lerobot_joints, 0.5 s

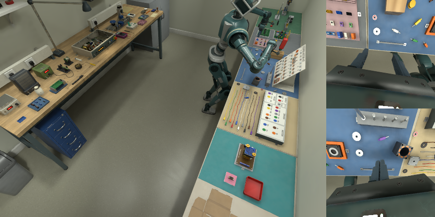R joints 58 56 -58 130 79 -109 66, 340 -228 942, -1 -7 -100, 4 -100 7, 1. L joints 87 69 -81 125 92 -95 34, 363 270 983, 1 0 -100, -39 -92 0, 69. Torso joints 392. Base. Camera -269 -1799 2003, -15 62 -77, 98 21 -3
{"right_j1.pos": 58.2, "right_j2.pos": 55.9, "right_j3.pos": -57.9, "right_j4.pos": 130.3, "right_j5.pos": 78.6, "right_j6.pos": -108.7, "right_j7.pos": 65.7, "right_grip.pos": 1, "left_j1.pos": 86.6, "left_j2.pos": 68.6, "left_j3.pos": -81.1, "left_j4.pos": 125.4, "left_j5.pos": 92.1, "left_j6.pos": -95.0, "left_j7.pos": 34.2, "left_grip.pos": 63, "t1.pos": 391.5, "forward.pos": 0.0, "left.pos": 0.0, "turn_left.pos": 0.0}

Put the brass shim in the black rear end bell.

{"right_j1.pos": 64.6, "right_j2.pos": 44.8, "right_j3.pos": -91.0, "right_j4.pos": 124.3, "right_j5.pos": 66.5, "right_j6.pos": -105.2, "right_j7.pos": 95.5, "right_grip.pos": 0, "left_j1.pos": 86.6, "left_j2.pos": 68.6, "left_j3.pos": -81.0, "left_j4.pos": 125.5, "left_j5.pos": 92.1, "left_j6.pos": -95.0, "left_j7.pos": 34.3, "left_grip.pos": 63, "t1.pos": 391.4, "forward.pos": -0.2, "left.pos": 0.0, "turn_left.pos": 0.0}
